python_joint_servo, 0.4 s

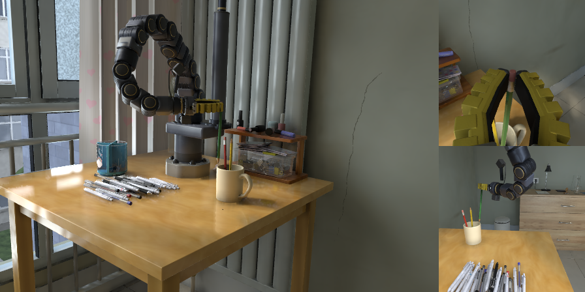R joints -19 17 2 25 56 35 33, 200 287 275, -80 61 2, 60 79 -16, 5. Camera 959 904 347, -77 -61 -18, -63 78 4
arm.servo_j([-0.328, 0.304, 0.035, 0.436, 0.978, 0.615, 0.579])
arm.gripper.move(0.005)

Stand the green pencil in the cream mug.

arm.servo_j([-0.411, 0.317, 0.047, 0.449, 1.021, 0.587, 0.517])
